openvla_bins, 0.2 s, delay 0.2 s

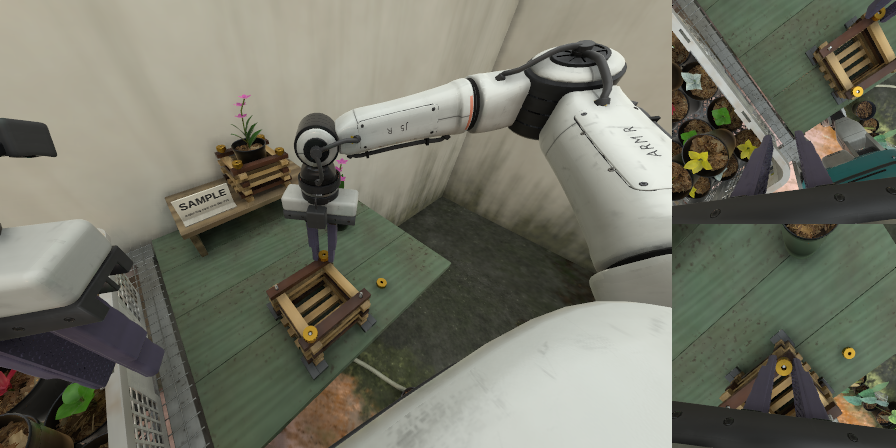R -27 67 501, 0 73 69, 99 10 -11, 23. L -211 141 223, -1 73 68, 97 -15 17, 35. Base. Camera 1304, 0 -73 -68

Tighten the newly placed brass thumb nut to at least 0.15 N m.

128 128 128 128 183 179 77 128 128 128 128 128 128 69 128 128 128
